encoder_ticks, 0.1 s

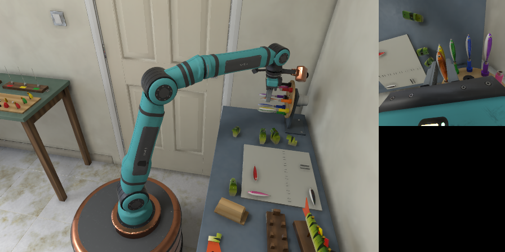R joints -36 13 78 0 89 35, 652 426 203, 1 0 -100, -2 100 0, 21. Base. Camera 518 -733 875, -18 77 -61, 97 22 0
1639,2193,2933,2044,3060,2445,21,0,0,2048

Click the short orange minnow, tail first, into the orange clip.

1639,2193,2933,2044,3061,2444,29,0,0,2048
